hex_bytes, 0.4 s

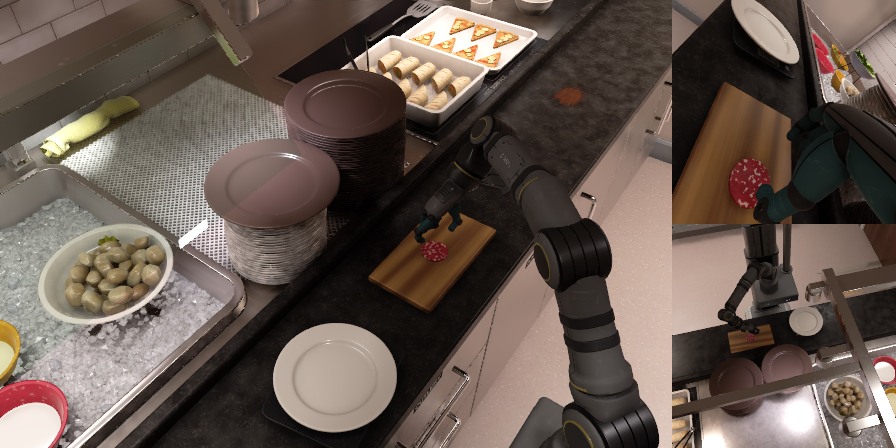R 162 858 828, -2 100 -2, -89 -3 -46, 37, tips 12 6 96, 13 73 96, 5 36 62. Camera 1821, -3 70 71, 100 4 0

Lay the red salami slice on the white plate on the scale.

7EA7EE81281D8007FF89C800800800800800800800800800
